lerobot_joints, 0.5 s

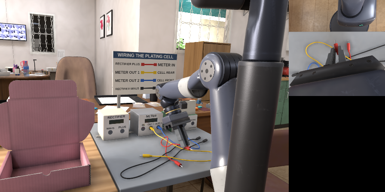R joints 2 23 80 -11 106 159, 390 -54 74, -48 -17 -86, -32 95 -1, 12. Torso joints 218. Base. Camera -258 402 396, 90 -39 -18, -39 -92 3
{"j1.pos": 2.2, "j2.pos": 23.1, "j3.pos": 79.7, "j4.pos": -11.2, "j5.pos": 105.6, "j6.pos": 159.2, "grip.pos": 10, "t1.pos": 218.4, "forward.pos": 0.0, "left.pos": 0.0, "turn_left.pos": 0.0}

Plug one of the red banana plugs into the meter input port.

{"j1.pos": -3.5, "j2.pos": 24.7, "j3.pos": 77.3, "j4.pos": -18.9, "j5.pos": 102.4, "j6.pos": 142.5, "grip.pos": 0, "t1.pos": 218.4, "forward.pos": 0.0, "left.pos": 0.0, "turn_left.pos": 0.0}
